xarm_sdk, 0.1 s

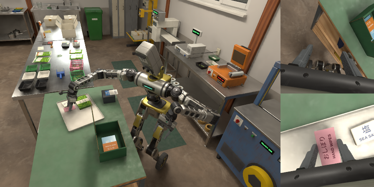R 525 -504 899, 31 -13 -94, -39 -92 0, 49. L 384 288 1018, 37 -20 -91, 8 -97 24, 72. Base. Camera 1107 605 1880, -67 -46 -58, -59 80 5
right.set_servo_cartesian([524.7, -503.6, 898.7, 179.8, -19.6, -22.6])
right.set_gripper_position(380)
left.set_servo_cartesian([384.2, 287.6, 1018.3, 165.1, -20.2, 9.7])
left.set_gripper_position(556)
base.move(0.0, 0.0, 0.0)

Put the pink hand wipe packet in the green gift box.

right.set_servo_cartesian([509.6, -466.0, 924.9, 179.5, -18.7, -18.3])
right.set_gripper_position(360)
left.set_servo_cartesian([384.3, 287.5, 1018.5, 165.0, -20.2, 9.7])
